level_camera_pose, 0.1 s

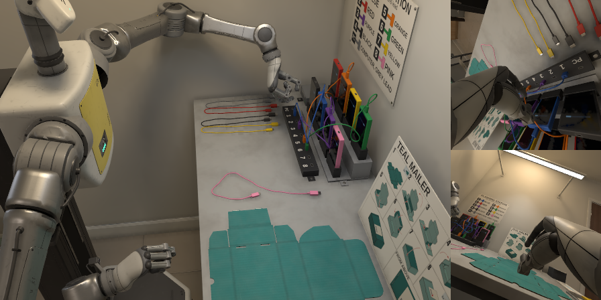R -175 926 664, 81 44 38, 47 -88 2, 9, tips 17 33 122, 18 68 124, 7 47 81, -11 44 71. L 214 857 1295, 83 52 -21, 54 -66 52, 9, tips 17 -33 122, 18 -69 124, 6 -47 80, -11 -43 71. Base. Camera 1025, -3 65 76, 100 4 0
R456732416581544538547412502009t500500500i500500500m500500500r500500500 L553714574583552479554434552009t500500500i500500500m500500500r500500500 B500500500

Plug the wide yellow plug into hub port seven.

L550718576579558478562427529009r500500499
